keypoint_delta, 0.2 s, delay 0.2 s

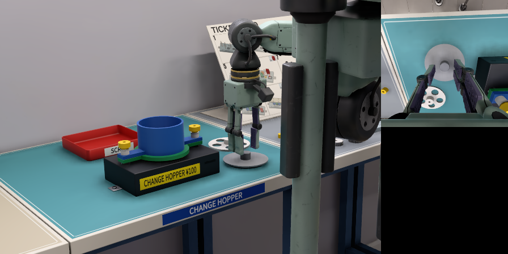R 111 431 1354, 0 100 1, -83 0 -55, 41. Base. Camera 479, -1 28 96, 100 3 0

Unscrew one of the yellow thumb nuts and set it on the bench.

R489472498506501461496501539
